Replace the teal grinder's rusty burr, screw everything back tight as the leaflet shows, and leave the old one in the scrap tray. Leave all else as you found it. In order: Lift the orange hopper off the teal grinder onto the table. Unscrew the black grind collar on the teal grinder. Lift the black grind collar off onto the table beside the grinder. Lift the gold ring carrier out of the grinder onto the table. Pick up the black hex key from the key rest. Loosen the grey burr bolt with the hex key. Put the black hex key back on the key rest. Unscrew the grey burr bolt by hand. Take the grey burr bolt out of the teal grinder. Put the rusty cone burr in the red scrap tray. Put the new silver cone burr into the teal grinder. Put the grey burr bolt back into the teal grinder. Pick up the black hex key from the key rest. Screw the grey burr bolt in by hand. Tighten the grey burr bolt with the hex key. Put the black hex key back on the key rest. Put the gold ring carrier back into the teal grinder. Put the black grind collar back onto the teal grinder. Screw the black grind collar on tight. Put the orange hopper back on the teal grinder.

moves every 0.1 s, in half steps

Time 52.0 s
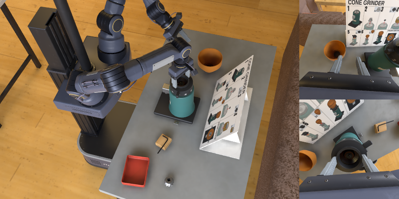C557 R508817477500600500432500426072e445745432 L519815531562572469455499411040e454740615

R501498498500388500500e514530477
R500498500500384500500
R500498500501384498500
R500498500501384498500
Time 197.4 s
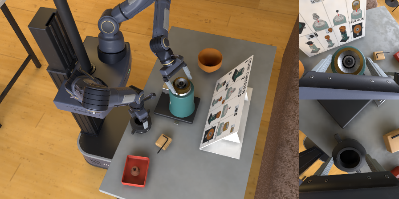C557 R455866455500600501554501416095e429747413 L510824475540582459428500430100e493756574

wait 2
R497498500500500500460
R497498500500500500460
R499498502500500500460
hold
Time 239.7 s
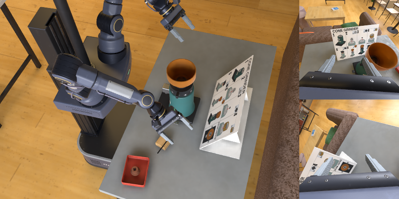C557 R505812404561571465421550465094e406725432 L519781515562564454441500420080e445733610

hold
hold
hold
hold
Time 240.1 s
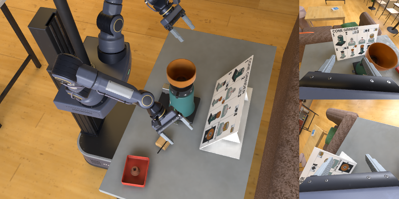C557 R505812404561571465421550465094e406725432 L519781515562564454441500420080e445733610

done
